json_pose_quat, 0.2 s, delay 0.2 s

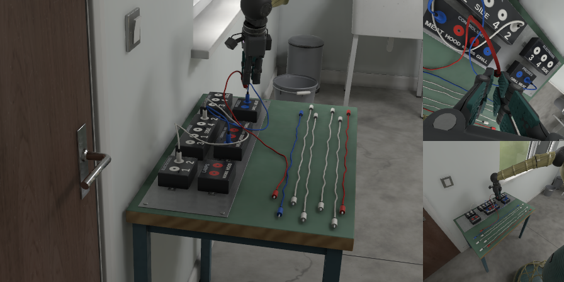R 830 -279 194, 3 -25 -97, 19 -95 25, 11. Camera 845 1581 802, 5 -91 -40, -100 -6 2
{"arm": {"position": [0.830, -0.279, 0.194], "rotation": [0.124, 0.987, 0.099, 0.001], "gripper": 0.011}}

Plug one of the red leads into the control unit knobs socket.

{"arm": {"position": [0.849, -0.231, 0.167], "rotation": [0.037, 0.990, -0.036, 0.128], "gripper": 0.000}}
